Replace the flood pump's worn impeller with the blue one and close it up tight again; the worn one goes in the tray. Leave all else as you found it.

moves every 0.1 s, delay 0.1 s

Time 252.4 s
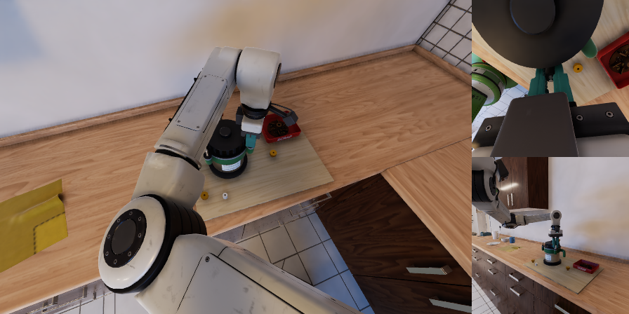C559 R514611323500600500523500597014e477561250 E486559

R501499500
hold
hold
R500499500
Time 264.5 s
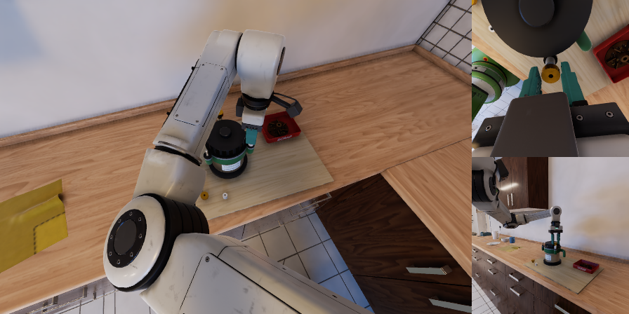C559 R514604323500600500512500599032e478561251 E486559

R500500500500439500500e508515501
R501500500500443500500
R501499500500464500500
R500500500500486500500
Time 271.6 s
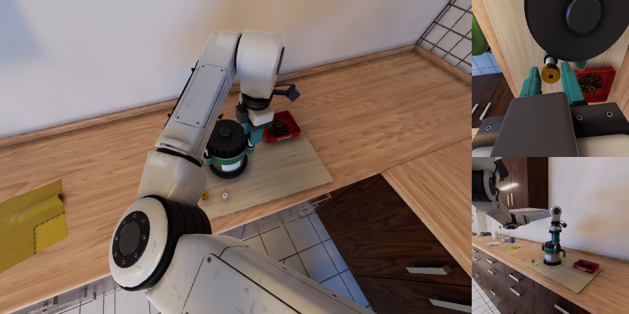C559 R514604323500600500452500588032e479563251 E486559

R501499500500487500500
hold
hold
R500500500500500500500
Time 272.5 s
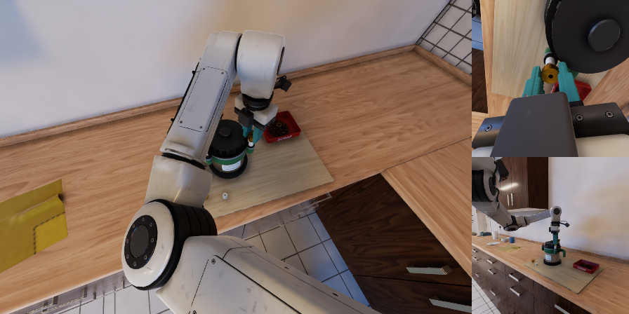C559 R514604324500600500427500568025e480566251 E486559

R501500500500500500500
R501500500500513500500e493485500
R501500500500537500500e489475500
R500500499500555500500
R500500499500561500500e493484500
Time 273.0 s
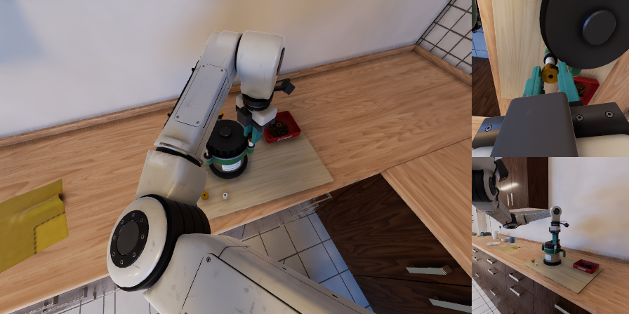C559 R514605324500600500446500584024e478561251 E486559

R500500499500561500500
R501500500500561500500e496486502
R501500500500561500500
R501500500500561500500
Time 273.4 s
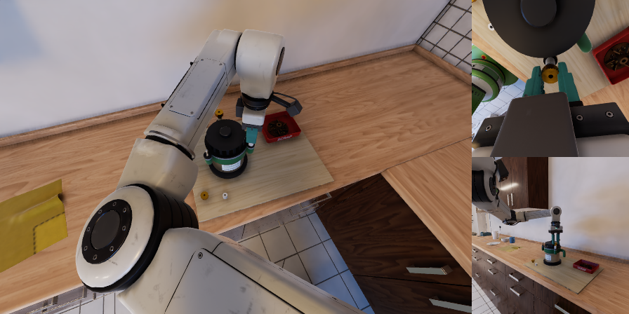C559 R514604324500600500531500595024e475554251 E486559

R500500500500562500500e496487500
R500500499500562500500
R500500500500561500500
R501500500500561500500e497489500
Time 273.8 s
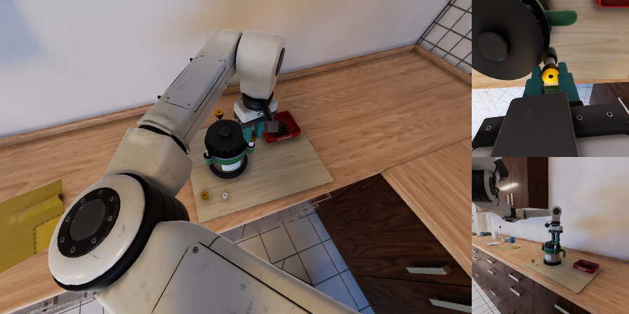C559 R514605324500600500589500545024e474549251 E486559

R501500500500561500500
R501500500500561500500
R501500500500562500500e498491500
R500500500500562500500
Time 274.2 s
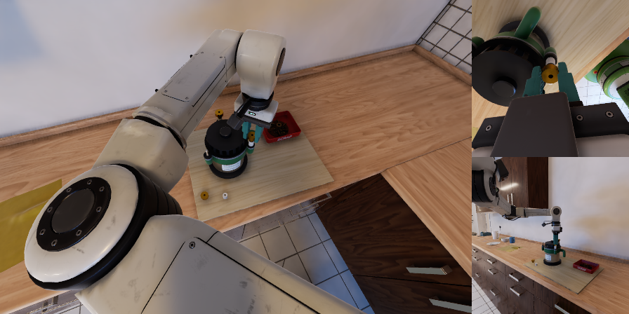C559 R514604324500600500586500449024e473546252 E486559

R500500499500561500500
R500500499500559500500
R501500500500559500500
R501500500500560500500
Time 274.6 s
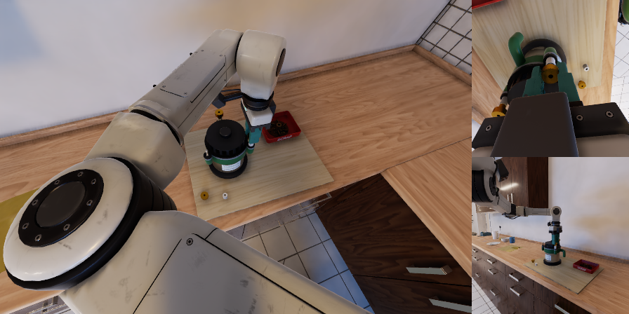C559 R514605324500600500514500401024e473543252 E486559

R501500500500561500500
R500500499500562500500e500493502
R500500499500562500500
R500500499500561500500e499493500
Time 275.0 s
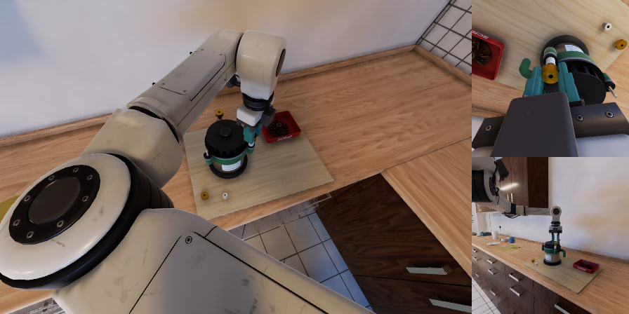C559 R514605324500600500432500427024e473541252 E486559

R501500500500550500500
R501500500500527500500
hold
hold
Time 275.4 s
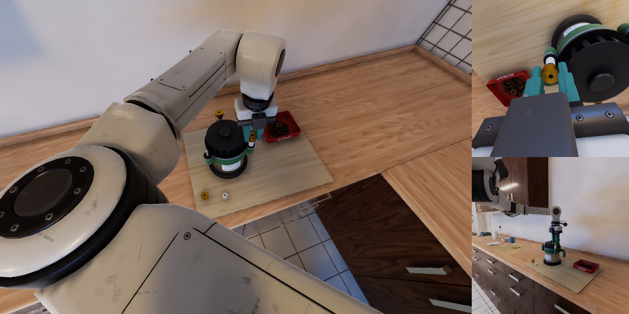C559 R514605324500600500401500486024e472539252 E486559

R500500499500498500510
R500500499500496500508
R500500499500495500500
R501500500500490500500
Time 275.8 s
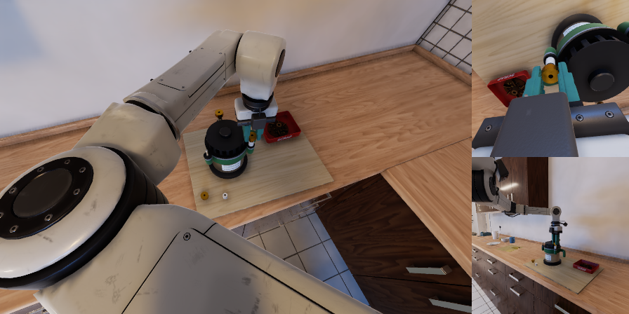C559 R514605324500600500401500485024e472539252 E486559

R501500500500471500500e500501500
R500499500500451500500
R499499499500442500500
R500500500500440500500e501506500
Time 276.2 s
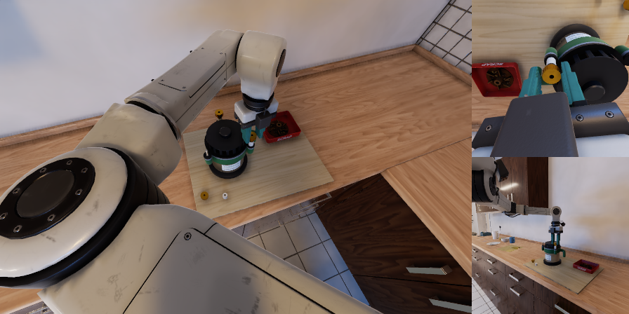C559 R514605324500600500415500447032e473540252 E486559

R500500500500439500500
R500499500500439500500e501505500
R500500500500440500500
R500500500500440500500
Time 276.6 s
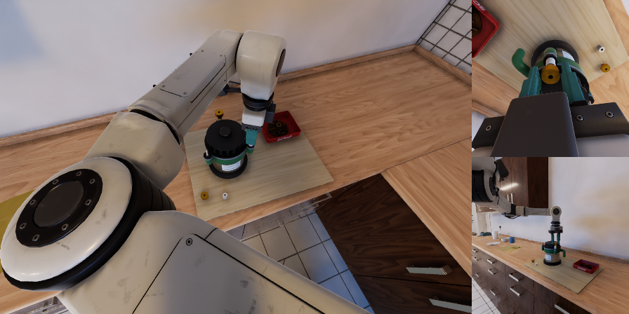C559 R514605323500600500487500401032e473543252 E486559

R500500500500439500500e501508499
R500499500500439500500
R500499500500440500500e501507499
R500500499500440500500
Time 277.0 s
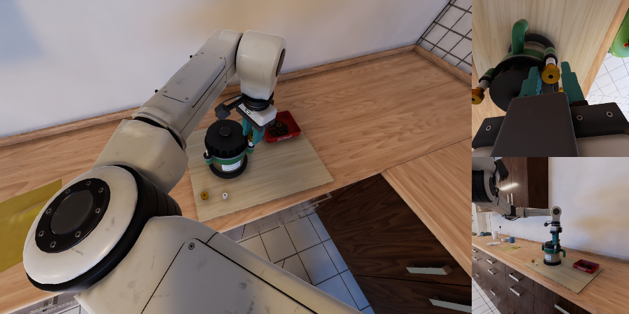C559 R514604324500600500569500427032e473546251 E486559

R500500499500440500500
R501500500500439500500e503510500
R501500500500439500500
R500499500500440500500e503511499
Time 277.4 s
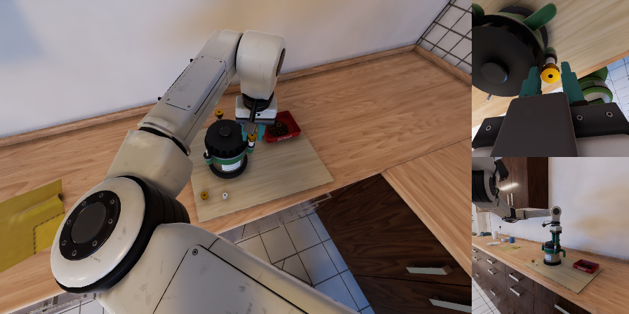C559 R514605323500600500600500507032e474551251 E486559

R500499500500440500500
R500500500500439500500e503511499
R500500500500439500500
R500499500500440500500e504512499
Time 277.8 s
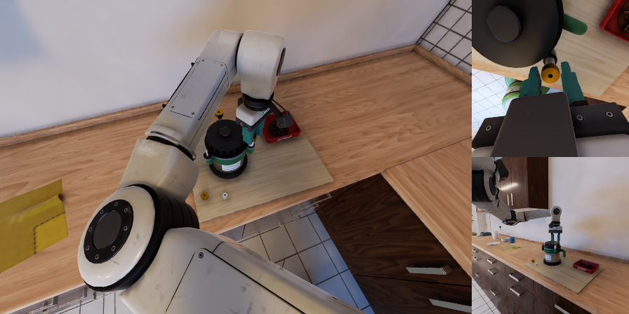C559 R514605324500600500566500575032e476556251 E486559

R501500500500440500500
R500500500500440500500e506514499
R500500499500440500500
R500500499500443500500e506513500
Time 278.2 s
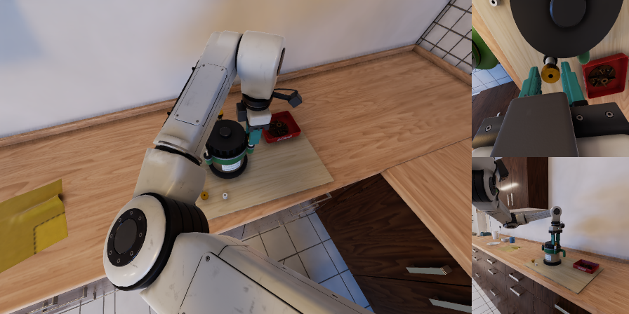C559 R514605324500600500473500596032e478562251 E486559

R501500500500464500500
R500499500500487500500
hold
R500500500
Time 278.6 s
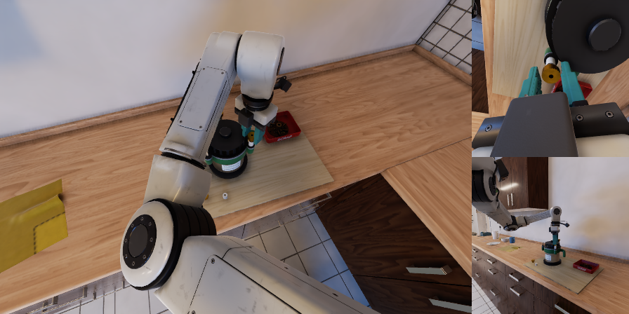C559 R514605323500600500427500569032e480565251 E486559

hold
R500500500500500500468
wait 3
R501499500
hold
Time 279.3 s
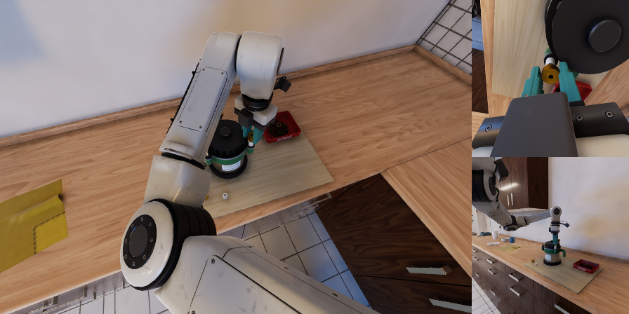C559 R514605323500600500427500569027e480566251 E486559

R501499500500513500500e494487500
R501499500500537500500e490477501
R500499500500555500500
R500499500500561500500e493484500
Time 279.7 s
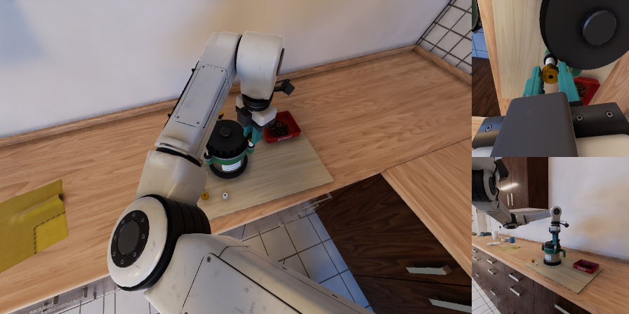C559 R514605324500600500446500584025e478561251 E486559

R501499500500561500500
R501499500500561500500e495485500
R501499500501561500500
R501499499500561500500e496487500
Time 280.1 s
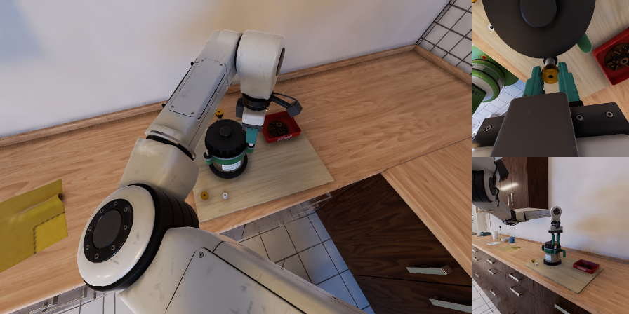C559 R514605324500600500520500598025e476554251 E486559

R501499499500562500500
R501499499500562500500e497488501
R501499499500561500500
R501499499500561500500e497489500
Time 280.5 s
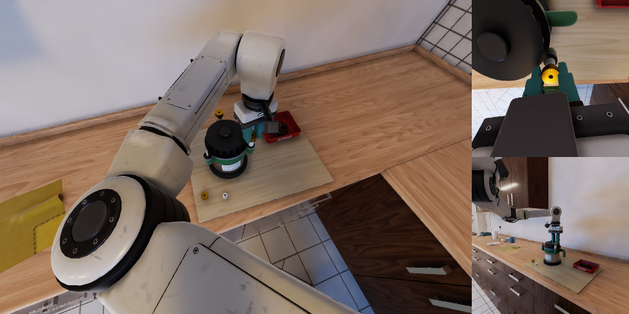C559 R514605324500600500594500534025e474550251 E486559

R501499499500561500500
R501499499500562500500
R500499499500561500500e498490500
R500499499500560500500
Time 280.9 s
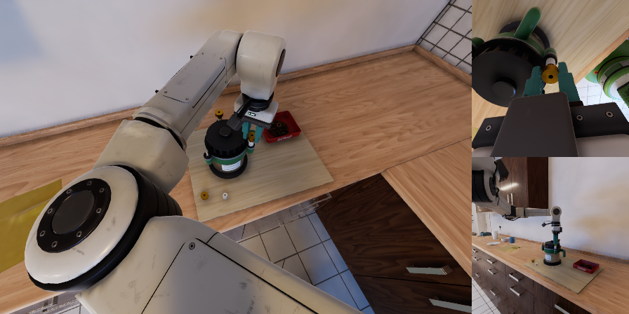C559 R514605324500600500586500448025e473546252 E486559

R500499499500559500500
R500499499500560500500
R500499499500561500500
R500499500500561500500
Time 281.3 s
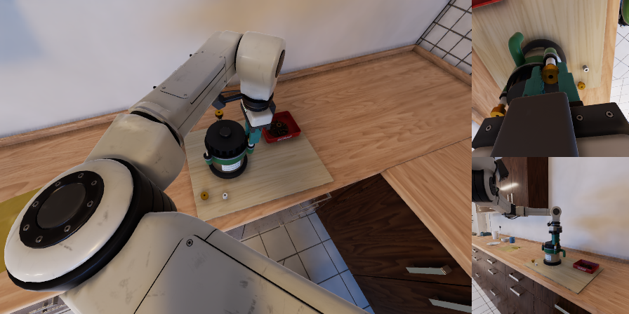C559 R514605324500600500515500401025e473543252 E486559

R500499500500561500500
R500499500500561500500e499492501
R500499500500562500500
R500499500500562500500
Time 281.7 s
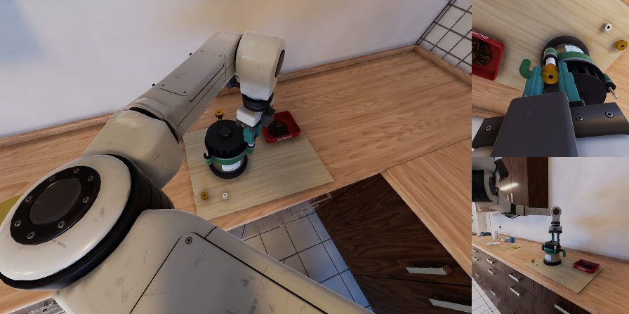C559 R514605324500600500432500426025e473541252 E486559

R500499500500550500500e500493502
R500499500500526500500
R500499500500508500500
hold
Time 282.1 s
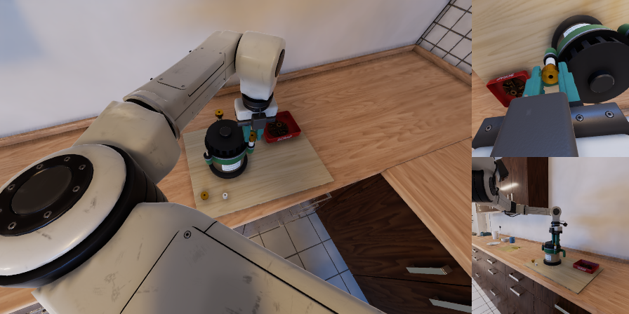C559 R514605324500600500401500485025e472539252 E486559

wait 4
R500498500
hold
hold
R500498500500498500510
R500498500500497500507
R500498500500496500500
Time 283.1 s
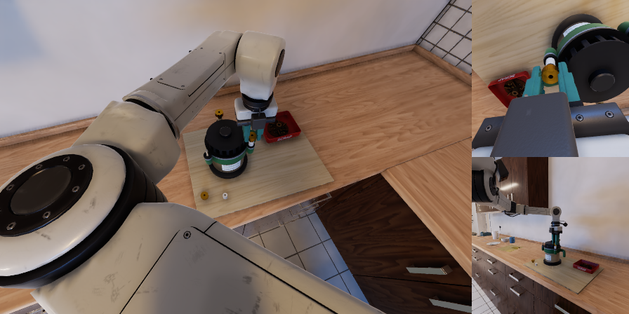C559 R514605323500600500401500486025e472539252 E486559

R500498500500491500500
R500500499500473500500
R500501499500455500500
R500500500500446500500e501503501
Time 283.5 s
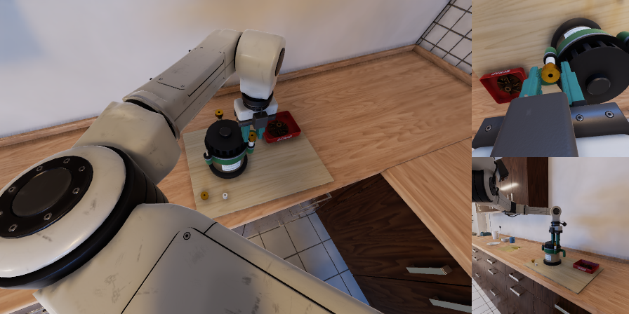C559 R514604324500600500406500466032e472539252 E486559

R500500500500444500500
R500499500500443500500
R501500499500443500500
R500500500500443500500e501505500
